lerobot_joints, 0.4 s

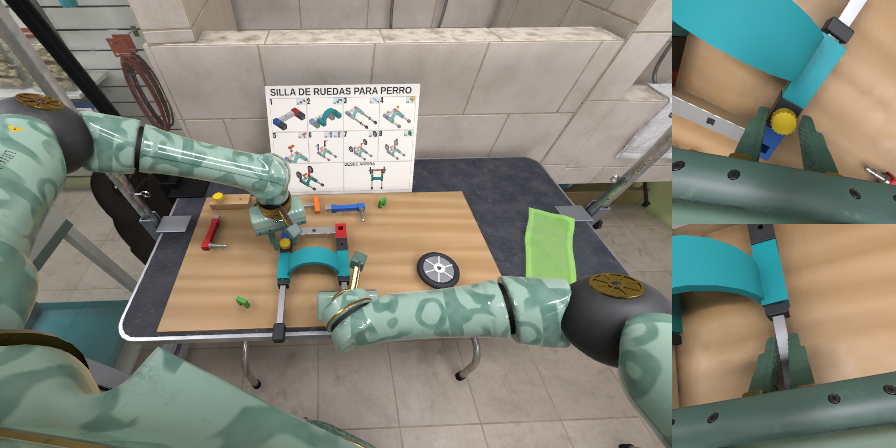R joints 74 -3 -116 95 51 -83 -59, 390 111 29, 52 23 -82, 41 -91 0, 11. L joints 90 51 -115 98 100 -71 112, 455 294 53, 0 -1 -100, -67 75 -1, 34. Torso joints 346. Base. Head 22 50. Camera 134 29 598, 59 24 -77, 38 -93 0
{"right_j1.pos": 73.8, "right_j2.pos": -3.4, "right_j3.pos": -116.1, "right_j4.pos": 95.0, "right_j5.pos": 50.6, "right_j6.pos": -82.9, "right_j7.pos": -58.5, "right_grip.pos": 10, "left_j1.pos": 89.8, "left_j2.pos": 51.1, "left_j3.pos": -115.5, "left_j4.pos": 98.0, "left_j5.pos": 100.3, "left_j6.pos": -70.6, "left_j7.pos": 111.6, "left_grip.pos": 31, "t1.pos": 346.1, "forward.pos": 0.0, "left.pos": 0.0, "turn_left.pos": 0.0, "pan.pos": 22.1, "tilt.pos": 50.2}

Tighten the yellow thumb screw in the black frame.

{"right_j1.pos": 73.8, "right_j2.pos": -3.4, "right_j3.pos": -116.1, "right_j4.pos": 94.9, "right_j5.pos": 50.6, "right_j6.pos": -82.8, "right_j7.pos": -58.6, "right_grip.pos": 0, "left_j1.pos": 89.8, "left_j2.pos": 51.1, "left_j3.pos": -115.4, "left_j4.pos": 98.2, "left_j5.pos": 100.3, "left_j6.pos": -70.7, "left_j7.pos": 111.2, "left_grip.pos": 0, "t1.pos": 346.1, "forward.pos": 0.0, "left.pos": 0.0, "turn_left.pos": 0.0, "pan.pos": 21.9, "tilt.pos": 50.2}
